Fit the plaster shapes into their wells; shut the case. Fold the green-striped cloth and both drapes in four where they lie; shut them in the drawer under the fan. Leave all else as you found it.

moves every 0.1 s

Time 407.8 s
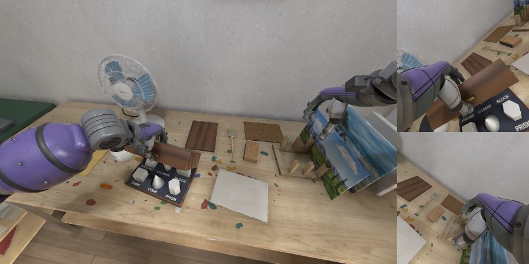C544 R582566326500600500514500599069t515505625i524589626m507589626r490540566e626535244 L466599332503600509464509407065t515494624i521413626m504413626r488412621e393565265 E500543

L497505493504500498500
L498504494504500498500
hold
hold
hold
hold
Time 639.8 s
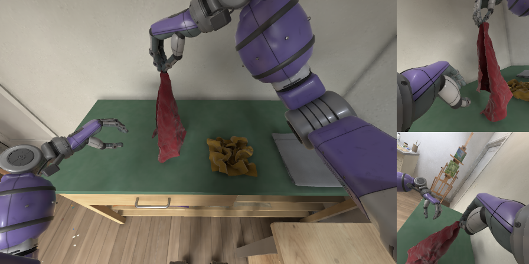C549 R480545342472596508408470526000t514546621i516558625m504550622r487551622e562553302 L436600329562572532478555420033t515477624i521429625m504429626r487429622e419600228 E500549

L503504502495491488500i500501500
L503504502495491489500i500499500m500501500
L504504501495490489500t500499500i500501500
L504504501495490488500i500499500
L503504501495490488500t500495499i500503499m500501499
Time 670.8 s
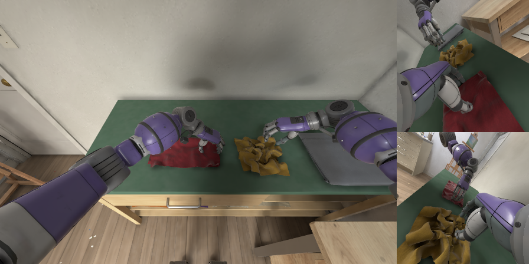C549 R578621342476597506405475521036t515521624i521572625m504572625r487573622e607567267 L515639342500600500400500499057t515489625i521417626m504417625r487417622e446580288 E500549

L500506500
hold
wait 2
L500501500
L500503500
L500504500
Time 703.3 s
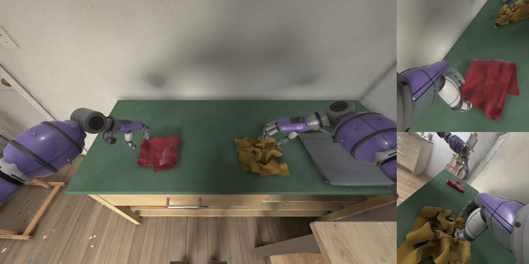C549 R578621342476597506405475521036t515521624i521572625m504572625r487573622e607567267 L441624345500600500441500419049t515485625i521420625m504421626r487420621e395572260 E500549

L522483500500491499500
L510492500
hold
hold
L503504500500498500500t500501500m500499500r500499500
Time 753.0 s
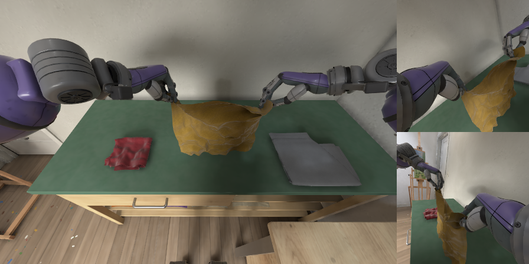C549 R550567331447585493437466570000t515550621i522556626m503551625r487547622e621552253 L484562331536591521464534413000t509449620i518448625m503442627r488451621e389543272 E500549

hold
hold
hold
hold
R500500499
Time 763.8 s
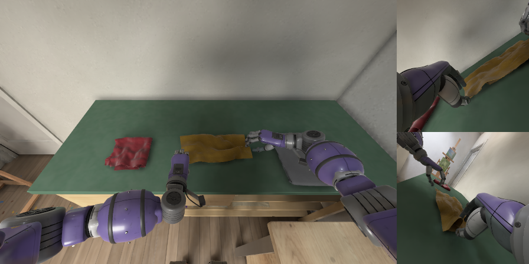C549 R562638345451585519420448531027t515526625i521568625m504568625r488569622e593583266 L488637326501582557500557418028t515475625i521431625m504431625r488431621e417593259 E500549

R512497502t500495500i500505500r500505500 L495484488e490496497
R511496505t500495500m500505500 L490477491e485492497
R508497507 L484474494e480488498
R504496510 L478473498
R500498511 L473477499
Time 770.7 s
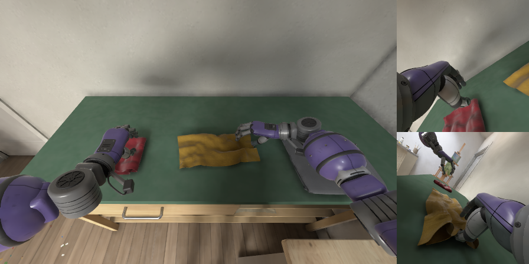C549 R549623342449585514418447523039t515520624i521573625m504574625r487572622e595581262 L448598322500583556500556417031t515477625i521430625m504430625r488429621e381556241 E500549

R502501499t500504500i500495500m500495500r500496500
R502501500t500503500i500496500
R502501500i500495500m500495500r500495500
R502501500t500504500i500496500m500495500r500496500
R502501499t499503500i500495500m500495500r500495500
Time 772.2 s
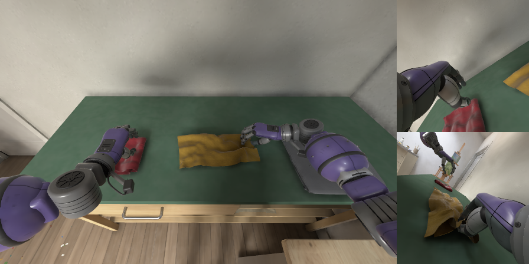C549 R551624342449585514418448523000t516539623i521553624m504555625r487555622e595581262 L448598322500583556500556417031t515477625i521430625m504430625r488429621e381556241 E500549

Rt503526487i499485493m501492496
Ri499484493m500492497r500498500
Rt503524488m500493497r500498500
Ri500483493
Rt504525488i502482493m501493497r500498500
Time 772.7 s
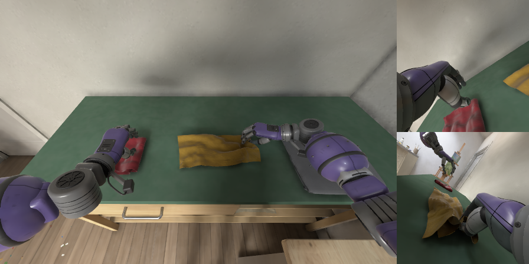C549 R551624342449585513418448523000t514542622i518554625m504552624r487550622e595581262 L448598322500583556500556417031t515477625i521430625m504430625r488429621e381556241 E500549

hold
Rt504526487i502481492m501492496
Ri503481492r500499500
hold
Rt504527487
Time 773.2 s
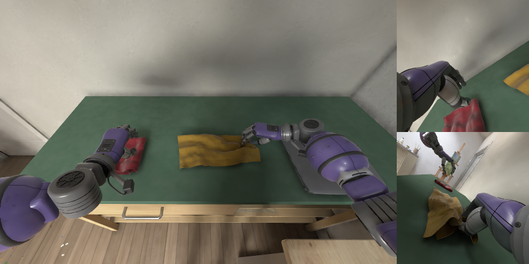C549 R551624342449585514418448523000t516541623i521553625m505551624r487548622e595581262 L448598322500583556500556417031t515477625i521430625m504430625r488429621e381556241 E500549

Rr500499500
hold
Ri498481491
R500497500500500499500m500492497
R499494500
R498491499500499498500t502527487m500493497
R498489499i496480491
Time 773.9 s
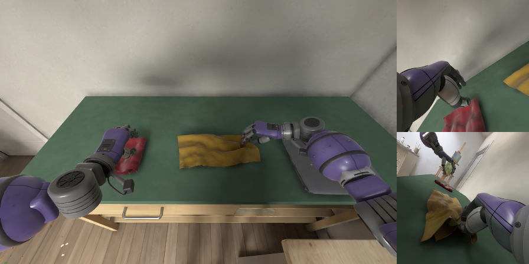C549 R551622341451586513417449523000t518542623i523553626m505548624r487547622e596581261 L448598322500583556500556417031t515477625i521430625m504430625r488429621e381556241 E500549

R498487499500500498500t501527486e508493499
R498487499500500498500t501527486m500494497e508493499
R498488499t501528486e506494500
R498491500500499499500m500493497e503497501
R498492500500499499500i496479491
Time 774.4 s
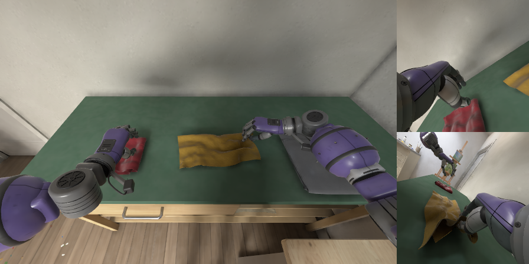C549 R550616341453587513415452522000t518542623i523553626m504548624r487547622e599578261 L448599322500583556500556417031t515477625i521430625m504430625r488429621e381556241 E500549

R499495500
R500497500i496478490
Rt503529485
Rm501494497
hold
R499499500
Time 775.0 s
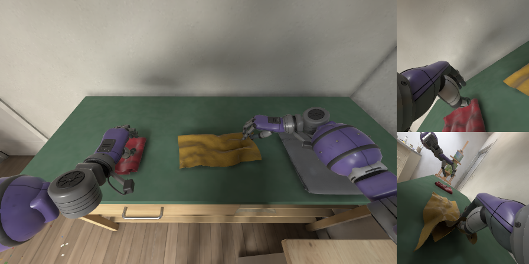C549 R549614341454588513415452522000t517542623i522553626m503546624r487547622e600577261 L448598322500583556500556417031t515477625i521430625m504430625r488429621e381556241 E500549

R496496500499500498500i497478490
R492491499499499496500
R488486499499499494500
R485482499498499493500
R484480499498499492500
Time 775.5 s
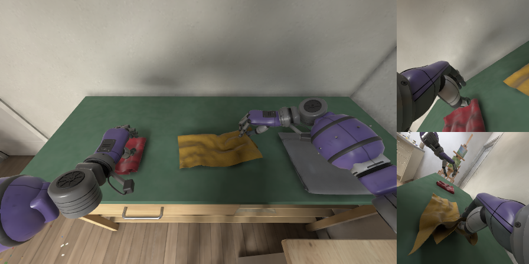C549 R544608341462592510411461522000t517542623i521553626m503546624r487547622e601575263 L448598322500583556500556417031t515477625i521430625m504430625r488429621e381556241 E500549

R483481499498499492500
R482483499498499492500
R481485498498498492500
R479486498498498492500
R478489499498498491500
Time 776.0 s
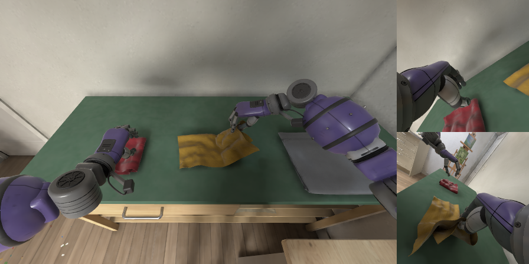C549 R535600340476597506405476521000t517542623i521553626m503546624r487547622e600570269 L448598322500583556500556417031t515477625i521430625m504430625r488429621e381556241 E500549

R475491499498497491500
R474493498498497491500
R475493498498498491500
R475494498498498490500
R474495498498498490500
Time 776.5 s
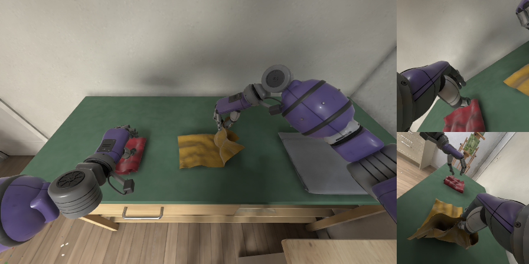C549 R522597339494600501402494517000t517543623i521553627m503546624r487547622e593566279 L448598322500583556500556417031t515477625i521430625m504430625r488429621e381556241 E500549

R474497498498498490500e481490520
R475500499499498491500
R476502499499498492500
R475505498499499491500
R475506498499499491500
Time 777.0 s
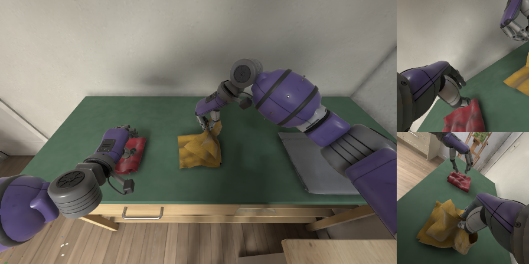C549 R509598338511599499402511514000t517543623i521554627m503546624r487547622e581563288 L448598322500583556500556417031t515477625i521430625m504430625r488429621e381556241 E500549

R475507498499499491500
R475508498499499491500
R476509498499499491500
R476510499499499492500
R477511499499499493500
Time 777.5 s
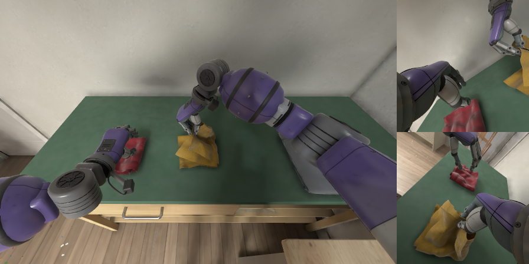C549 R497602337526596496404526512000t517543623i521554627m503547624r487547622e567561294 L448598322500583556500556417031t515477625i521430625m504430625r488429621e382556241 E500549

R478511499500500494500
R481511499500500495500
R484510499500500496500
R488508499500500497500
R491506499500500498500
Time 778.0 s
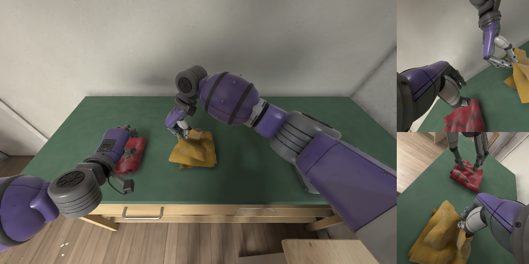C549 R489607336534594496407534512000t517543623i521554627m503547624r487547622e555561296 L448598322500583556500556417031t515477625i521430625m504430625r488429621e381556241 E500549

R496503500500500499500
hold
hold
hold
hold
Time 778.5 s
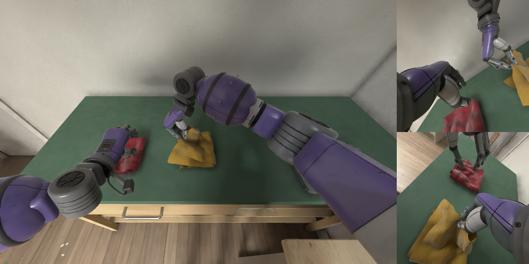C549 R488608337534594496407534512000t517543623i521554627m503547624r487547622e554561296 L448598322500583556500556417031t515477625i521430625m504430625r488429621e381556241 E500549

hold
hold
hold
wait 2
R499501500500498499500
R499502500500495499500
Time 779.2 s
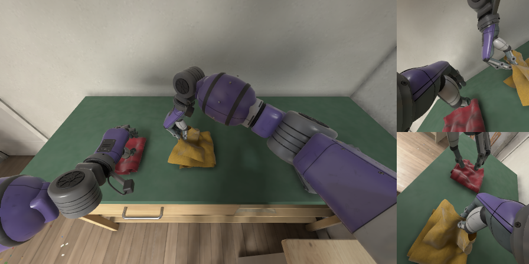C549 R488608337535594496407535510000t517543623i521554627m503547624r487547622e554561296 L448598322500583556500556417031t515477625i521430625m504430625r488429621e381556241 E500549

R498503500500493498500
R497504500500492497500
R497504499500491497500
R498506500500491498500
R498506500500491498500
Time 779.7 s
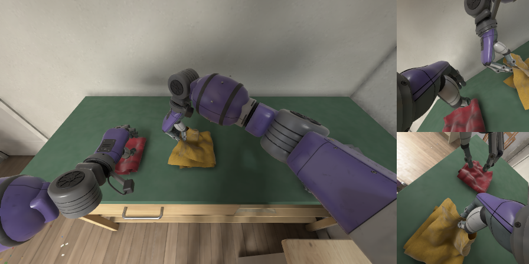C549 R487610337539592502408539496000t516543623i521554627m503547624r487547622e550560297 L448598322500583556500556417031t515477625i521430625m504430625r488429621e381556241 E500549

R499507500500491497500
R499507499500492496500
R499508499500492496500
R499508500501493497500
R500508500501494498500
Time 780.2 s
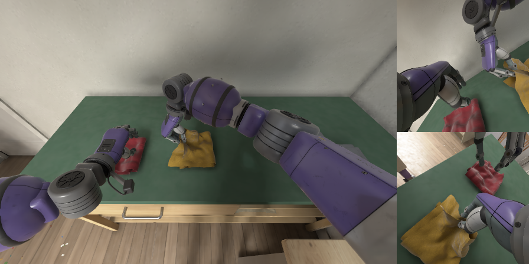C549 R487614337544590509412545483000t516543623i521554627m503547624r487547622e545559297 L448598322500583556500556417031t515477625i521430625m504430625r488429621e382556241 E500549

R500507499500496498500
R500505499500497498500
R500503500
hold
hold
hold
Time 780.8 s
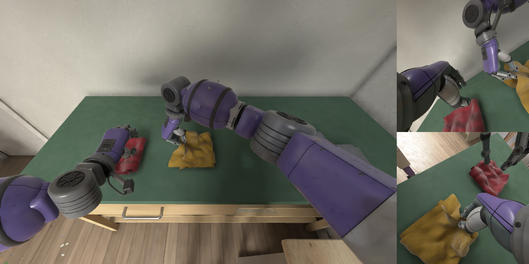C549 R487616337545589510414546480000t516543623i521554627m503547624r487547622e544560297 L448598322500583556500556417031t515477625i521430625m504430625r488429621e381556241 E500549

R502496500500500501500
R503491500500501502500
R505487500500501503500
R506484500499501503500
R507484500499501503500e513493503
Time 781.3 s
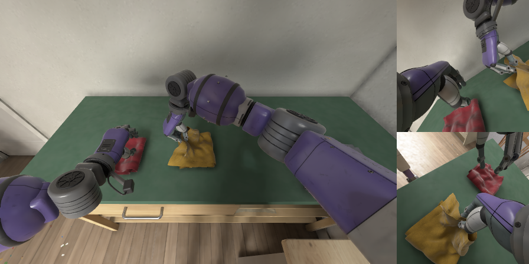C549 R489610337542591509412543481000t516543623i521554627m503547624r487547622e548559297 L448598322500583556500556417031t515477625i521430625m504430625r488429621e381556241 E500549

R508484500499501503500
R511486500499502503500
R513488499499502503500
R516490499499501503500
R516492499499501503500
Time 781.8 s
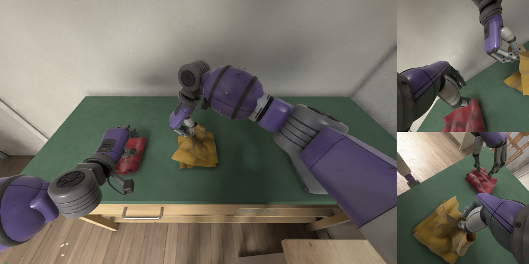C549 R495604336536593507409537483000t516543623i521554627m503547624r487547622e557557298 L448598322500583556500556417031t515477625i521430625m504430625r488429621e381556241 E500549

R513494500499501503500
R510496500500501502500
R501501500500501499500
R494507500501501495500
R488511500501500493500
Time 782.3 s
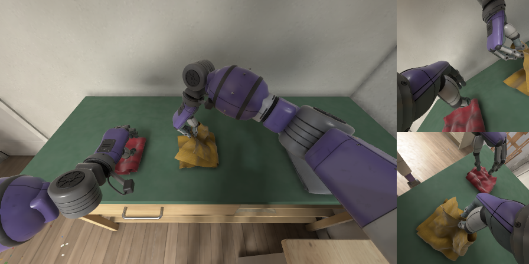C549 R497604336538592507409539484000t516543623i521554627m503547624r487547622e559558297 L448598322500583556500556417031t515477625i521430625m504430625r488429621e381556241 E500549

R487512500501500493500
R489513500501500494500
R493512499501500496500
R496510499501500497500
R497507500501500498500
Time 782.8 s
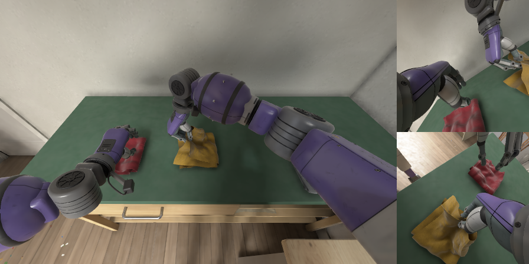C549 R493610336546588508413547485000t516543623i521554627m503547624r487547622e551558298 L448598322500583556500556417031t515477625i521430625m504430625r488429621e381556241 E500549

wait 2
R500500500
hold
R500500500500500499500
R499502500
R498505500500500498500
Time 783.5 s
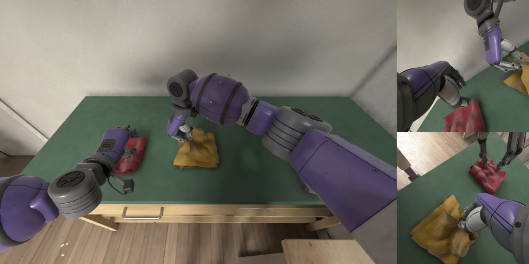C549 R492611336547588508414548485000t516543623i521554627m503547624r487547622e550558298 L448598322500583556500556417031t515477625i521430625m504430625r488429621e381556241 E500549

R497508500500501497500
R497509500501501496500
R497510500501501496500
R496510500501501496500i497476489
R495509500500502497500
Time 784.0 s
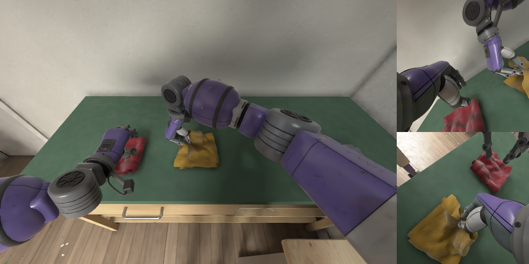C549 R491616336553584508417554487000t516544623i522554627m503547624r487547622e545559297 L448598322500583556500556417031t515477625i521430625m504430625r488429621e381556241 E500549

R494509500500502497500i497476489
R495508500501502497500e489497500
R495507500501502497500e491495501
R497504501500502498500e493494501
R498504500500501499500e495496501
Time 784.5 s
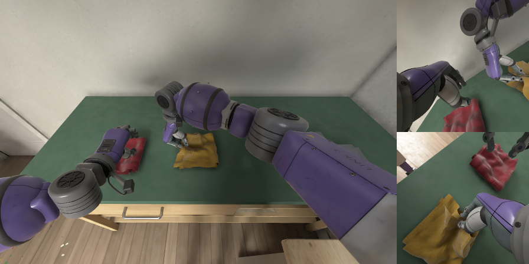C549 R489619336558581506419558490000t517544623i522554627m503547624r487547622e540558297 L448598322500583556500556417031t515477625i521430625m504430625r488429621e381556241 E500549

R499501500e498497501
hold
R499500500500500500500
hold
R500500500 L500500500
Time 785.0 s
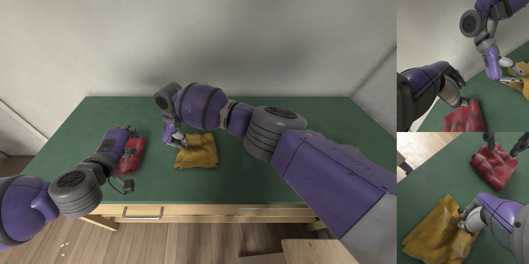C549 R488620336558581506419558491000t517544623i522554627m503547624r487547622e539557297 L448599322500583556500556417031t515477625i521430625m504430625r488429621e382556241 E500549

hold
hold
R501499500500500501500
R503497501500501502500t502524489i497479491m502495497r500501500
Rt500508496i498492496m501504499r500507500
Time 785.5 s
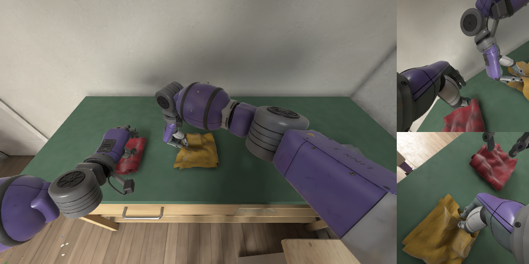C549 R489619336557582506418557491000t517544623i522554627m503547624r487547622e541557297 L448599322500583556500556417031t515477625i521430625m504430625r488429621e382556241 E500549

Rt498492501i499506500m501511501r500511500
R500501500t498488502i499507499m500512501
Rt498486502i499507498m500513501r500508500
Rt499492501i500504499m500507501r500505500
Rt500498500m500502500r500504500
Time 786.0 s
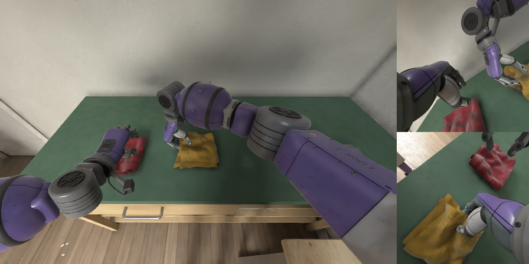C549 R489619337557582506418557492016t515532624i521562625m504562625r487560622e541557297 L448599322500583556500556417031t515477625i521430625m504430625r488429621e382556241 E500549

Ri500499500
Rt500498500i500502500m500502500r500504500
hold
hold
hold
R499500500t500498500i500502500m500502500r500502500
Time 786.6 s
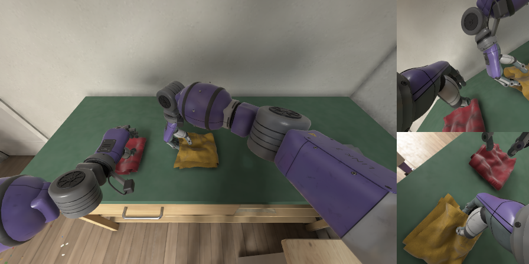C549 R489619337557582506418557492020t515529624i521564625m504565625r487565622e541557297 L448599322500583556500556417031t515477625i521430625m504430625r488429621e382556241 E500549

R496500500i500502500
R494500500500500501500t500498500i500502500m500502500r500502500e495496501
R491500500500500503500t500498500i500502500r500502500e497495502
R489500500499500505500t500497500i500502500m500502500r500502500e499496502
R488500499499501507500i500502500e500498501
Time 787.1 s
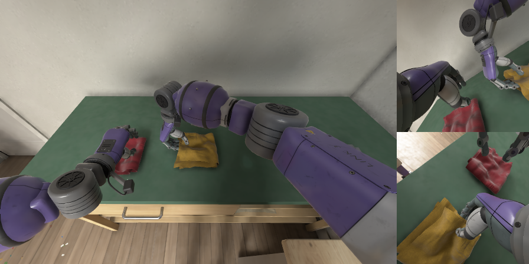C549 R485619336552585505415553491026t514526624i521567625m504567625r487568622e539555298 L448598322500583556500556417031t515477625i521430625m504430625r488429621e381556241 E500549

R487497499499502507500i500502500m500502500r500502500e501498500
R487495499500504509500t501499500e505499500
R488493499499505510500t501498500i500502500m500502500r500502500e509502501
R489487499500506512500i500501500e515502501
R491483498500507513500t500499500
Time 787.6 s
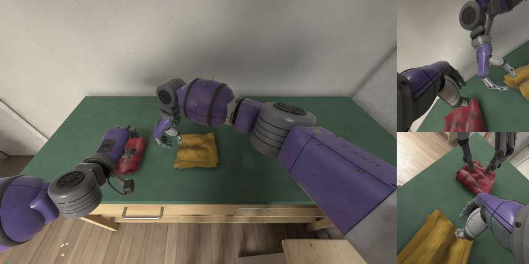C549 R478615335536593501407536499031t515524624i521570625m504570625r487571622e543556298 L448598322500583556500556417031t515477625i521430625m504430625r488429621e382556241 E500549

R497475498500509514500
R504472498500508514500
R511472498500508514500
R515476498501507513500
R516482497501506511500
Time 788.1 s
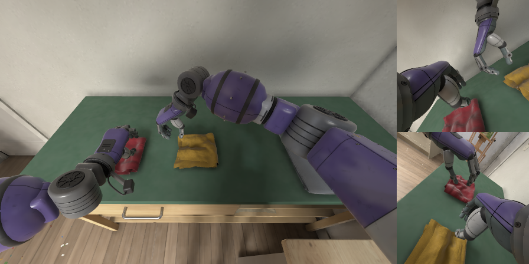C549 R481602334512599499402512513031t515524624i521570625m504570625r487571622e560557297 L448598322501583556500556417031t515477625i521430625m504430625r488429621e381556241 E500549

R513489497501504508500
R508495498500502505500
hold
hold
hold
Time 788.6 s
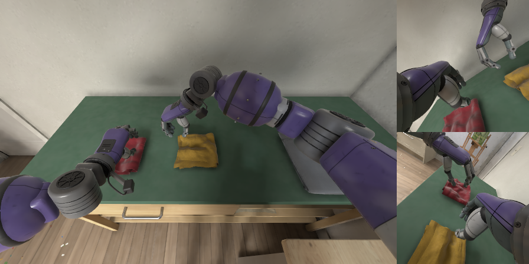C549 R483600334506600499401506515031t515524624i521570625m504570625r487571622e568558295 L448598322500583556500556417031t515477625i521430625m504430625r488429621e382556241 E500549

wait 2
B500500498
B498501494
B497501487
B495502480
B493503473
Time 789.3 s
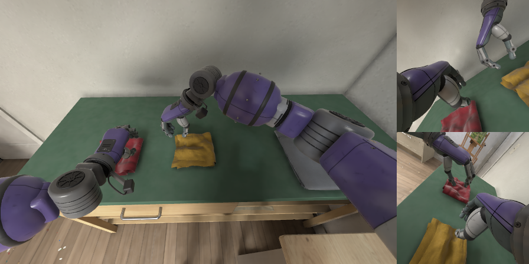C549 R483600334506600499401506515031t515524624i521570625m504570625r487571622e567558295 L448598322500583556500556417031t515477625i521430625m504430625r488429621e382556241 E500549

B491503466
B489504459
B488505454
B487506447
B486506443
